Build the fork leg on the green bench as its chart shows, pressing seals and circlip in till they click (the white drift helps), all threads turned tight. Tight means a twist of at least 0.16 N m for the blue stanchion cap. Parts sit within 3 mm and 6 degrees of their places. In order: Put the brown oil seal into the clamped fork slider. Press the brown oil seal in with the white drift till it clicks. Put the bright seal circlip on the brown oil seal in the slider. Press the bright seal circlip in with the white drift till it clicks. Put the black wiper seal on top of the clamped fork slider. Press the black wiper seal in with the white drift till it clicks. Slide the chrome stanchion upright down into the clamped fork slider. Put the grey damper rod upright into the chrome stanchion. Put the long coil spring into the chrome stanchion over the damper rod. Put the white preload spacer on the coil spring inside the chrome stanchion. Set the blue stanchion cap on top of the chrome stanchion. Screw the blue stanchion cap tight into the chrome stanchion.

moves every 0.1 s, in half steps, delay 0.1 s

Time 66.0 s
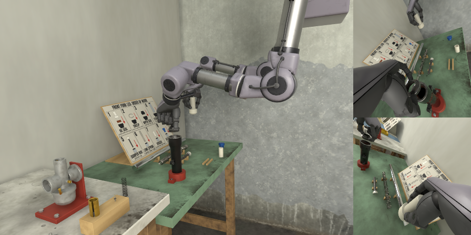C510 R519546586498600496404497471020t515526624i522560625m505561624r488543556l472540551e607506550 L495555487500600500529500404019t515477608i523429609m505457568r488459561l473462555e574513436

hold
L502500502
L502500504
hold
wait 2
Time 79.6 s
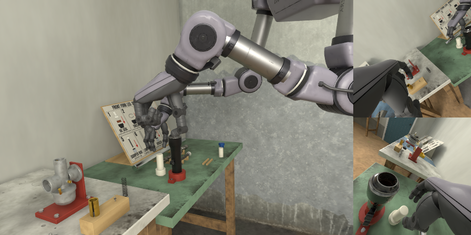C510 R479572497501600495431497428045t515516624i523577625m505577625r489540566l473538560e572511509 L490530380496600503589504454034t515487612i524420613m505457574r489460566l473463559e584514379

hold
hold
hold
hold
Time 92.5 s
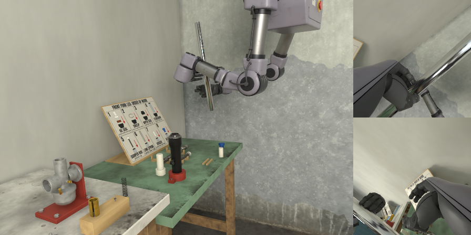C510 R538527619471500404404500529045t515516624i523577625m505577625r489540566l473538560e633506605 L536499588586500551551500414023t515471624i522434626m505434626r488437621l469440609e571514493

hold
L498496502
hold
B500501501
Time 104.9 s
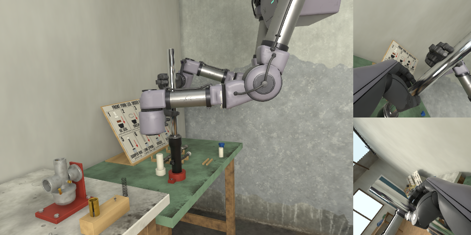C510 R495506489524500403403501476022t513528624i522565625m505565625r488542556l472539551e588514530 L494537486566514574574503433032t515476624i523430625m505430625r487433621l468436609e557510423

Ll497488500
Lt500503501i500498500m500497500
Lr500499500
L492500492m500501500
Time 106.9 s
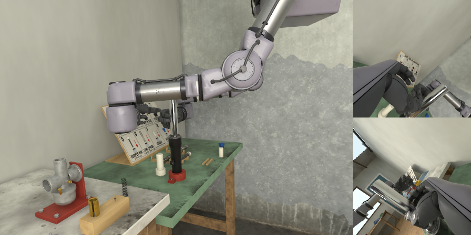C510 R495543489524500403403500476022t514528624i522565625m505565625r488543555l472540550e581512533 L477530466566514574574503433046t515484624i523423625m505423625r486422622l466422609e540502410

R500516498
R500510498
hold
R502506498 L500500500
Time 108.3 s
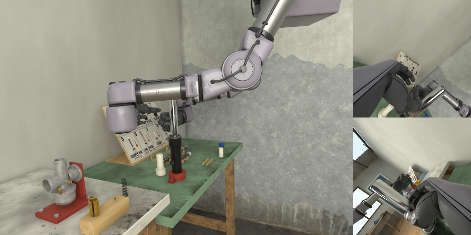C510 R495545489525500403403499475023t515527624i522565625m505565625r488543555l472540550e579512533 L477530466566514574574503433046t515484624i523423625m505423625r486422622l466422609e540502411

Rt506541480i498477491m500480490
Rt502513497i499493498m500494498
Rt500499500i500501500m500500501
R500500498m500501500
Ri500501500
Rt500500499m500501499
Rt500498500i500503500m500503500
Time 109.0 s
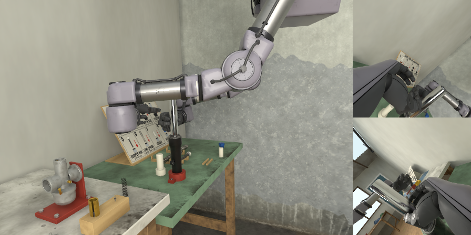C510 R495545489525500403403499475028t515525624i522567626m505567625r488543555l472540550e579512533 L477530466566514574574503433046t515484624i523423625m505423625r486422622l466422609e540502411

Rt500494500i501507500m500507500r500499503l500499503
Rt500491500i501510500m500510500r500499505l501498505
Rt500493500r500500506l501498506
Rt500497500i500503500m500504500r500499505l500499505
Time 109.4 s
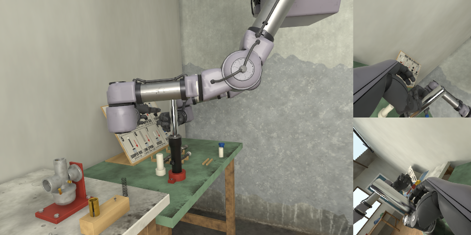C510 R495545489525500403403499475044t515517624i523576626m505576625r488542560l473538555e579512533 L477530466566514574574503433046t515484624i523423625m505423625r486422622l466422609e540502411

Rm500500501r500499505l500499504
R500500504r500498504 L498496498498500502500
R497502516502502498500m500499500r500499503 L489484489494498504500
R494504532l500500501 L479468477486496507500
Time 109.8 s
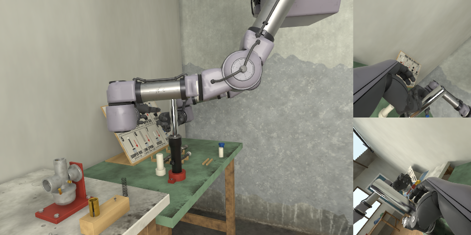C510 R495545490524500403403499476045t515517624i523576626m505576626r489540565l473537559e579512534 L476529466566516574574502433046t515484624i523423625m505423625r486422622l466422609e540502410

R489504543 L468452464479494513500
R487500549t500501500 L460442458475492517500
R487500545 L455434453471490518500
R490500537 L455432451469490518500
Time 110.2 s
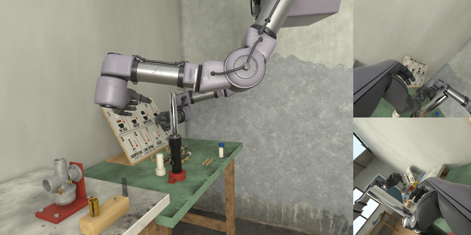C510 R493546500524500403403500476044t515517624i523576626m505576625r489540566l473537560e576510541 L468518457559536572578499437046t515484624i523423625m505423625r486422622l466422609e539501404

R497500520 L455432453471492516500
R500500508 L458436456473492516500
R500500500 L466448464477494515500
L476462473481496511500
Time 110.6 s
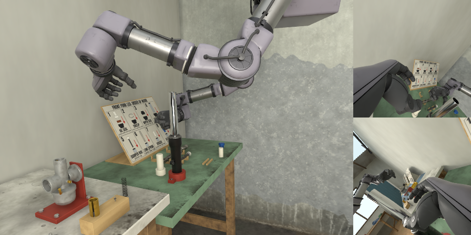C510 R492546502524500403403500476044t515517624i523576626m505576625r489540566l473537560e575510543 L459506447549557566582496443046t515484624i523423625m505423625r486422622l466422609e534496399

L485478485
hold
hold
hold
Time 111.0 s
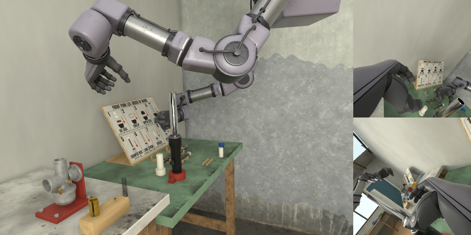C510 R492546502524500403403500476044t515517624i523576626m505576625r489540566l473537560e575510543 L457503445547561564582496444046t515484624i523423625m505423625r486422622l466422609e533495399

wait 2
B499498496
B495492485
B489483471
B483475457
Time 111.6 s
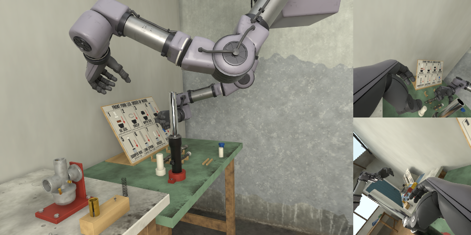C510 R494545506521500402402500479044t515517624i523576626m505576625r489540566l473537560e580510547 L457503451549561563581496441046t515484624i523423625m505423625r486422622l466422609e532495405

B479469444
B475464434
B472461429
B471459425
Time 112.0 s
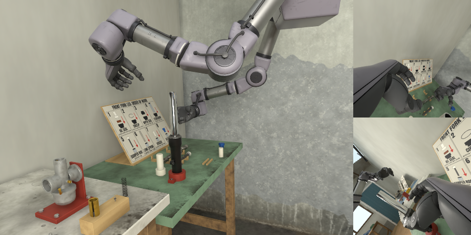C510 R513545537504500400400500496044t515517624i523576626m505576625r489540566l473537560e607510562 L467503488559561553569496428046t515484624i523423625m505423625r486422622l466422609e533495432

B471460426
B472460427
B474463433
B479469444
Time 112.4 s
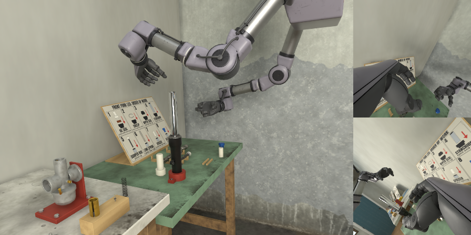C510 R545546569483501402402500517044t515517624i523576626m505576625r489540566l473537560e640510573 L489503531569560540552496415046t515484624i523423625m505423625r486422622l466422609e541495461

B483476456
B488483469
B494491483
hold
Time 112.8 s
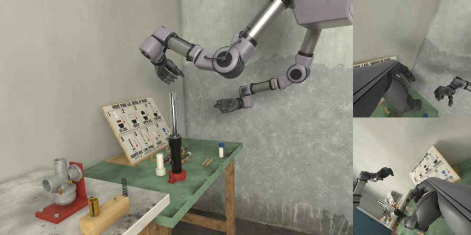C510 R565546583471500404404500529044t515517624i523576626m505576625r489540566l473537560e656510576 L506504552573560531542496409046t515484624i523423625m505423625r486422622l466422609e547495474

hold
hold
hold
hold
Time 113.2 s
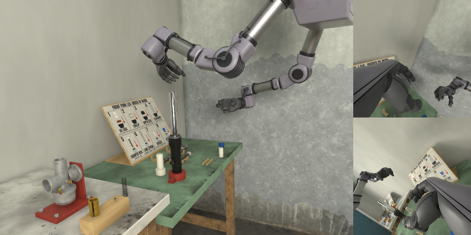C510 R564546583471500404404500529044t515517624i523576626m505576625r489540566l473537560e656510576 L505503552573561531542496409046t515484624i523423625m505423625r486422622l466422609e546495474

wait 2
Lt500501500i500498501m500499500
Lt500508501i501490502m500494501r501507498l500502500
Lt500518501i502483501m500485501r502526485l504518496
Lt500524499i502477499m500477500r502536465l507537479
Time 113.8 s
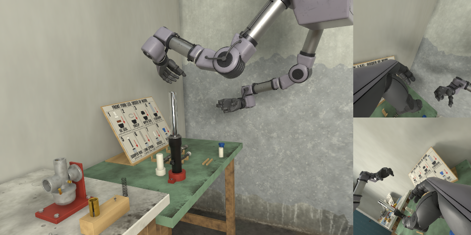C510 R564546583471500404404500529044t515517624i523576626m505576625r489540566l473537560e656510576 L505503553573561531542496409055t515488625i524417627m505419626r487427620l466424609e546495474

Lt500521498i502482498m500477499r502528452l507536461
Li501489498r500512461l503521457
Lr500503482l500504474
Lr500501494l500499489
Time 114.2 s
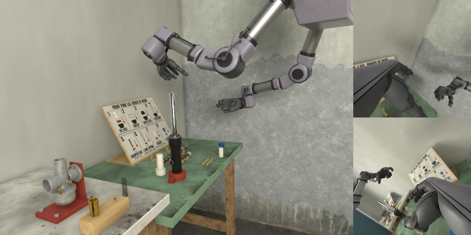C510 R564546583471500404404500529044t515517624i523576626m505576625r489540566l473537560e656510576 L505503553573561531542496409096t515512623i526395625m505395625r489460570l473463567e546495474

Lt500496501i500501500r500500497l500500495
L500512498498498504500t500493502i500504501m500504500r500499497
L500532494492492508500t500490501i499506500m500507500l500500498
L501556490487488513500t500489501i499507499m500510500
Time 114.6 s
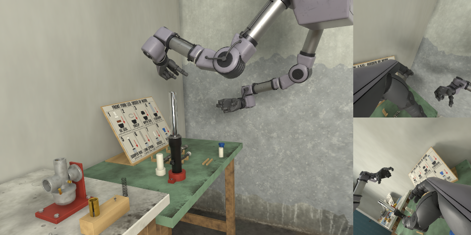C510 R564546583471500404404500529044t515517624i523576626m505576625r489540566l473537560e656510576 L505505552572562531543496410095t515508624i525402627m505396625r489460566l473463560e548496473

L501574486483484517500t500490500i499506499m500511500
L501588484481480521500i499507499m500511500
L501592484479480523500i499508500m500511500
L501596482477480523500t500513498i499510500m500511500
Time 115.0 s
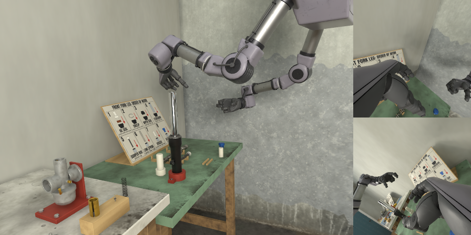C510 R564546583471500404404500529044t515517624i523576626m505576625r489540566l473537560e656510576 L504522549559575531555491417071t515495626i524410625m505409625r489460566l473462560e558503473

L501596482477478523500i499510500m500511500
L501598482479478525500i499511500m500511500
L503596482479480525500i499511500m500511500
L503596480479480525500t500498501i500501500m500501500
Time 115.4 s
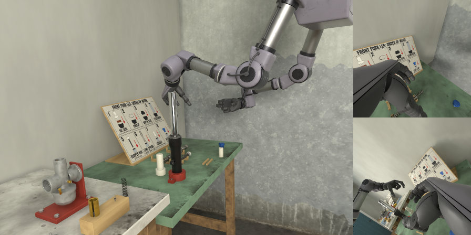C510 R564546583471500404404500529044t515517624i523576626m505576625r489540566l473537560e656510576 L504542545541587526568489428071t515508624i523423626m505423625r489460566l473462560e571508475

L503600476478480527500t500481502i500506499m500505498r500500498l500500499
L503600474478482527500t500498500i500503500m500502500r500499500l500501500
L503600474476482527500t500499499i500505500m500504500r500500501l500500501
L501600476478480527500t500502498m500503501r500500501l500500501
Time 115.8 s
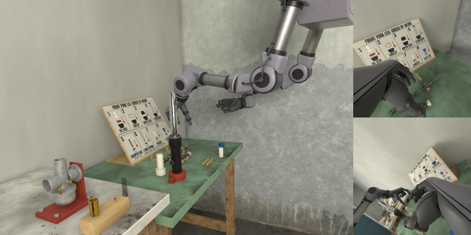C510 R564546583471500404404500529044t515517624i523576626m505576625r489540566l473537560e656510576 L504563539522596515579492440056t515500626i523429625m505428625r489460565l473463559e583512478

L503596478479482525500t500494499
L503588478481484523500t500491500i500501500
L503570484485486519500t500490500
L503544490491492514500t500489500
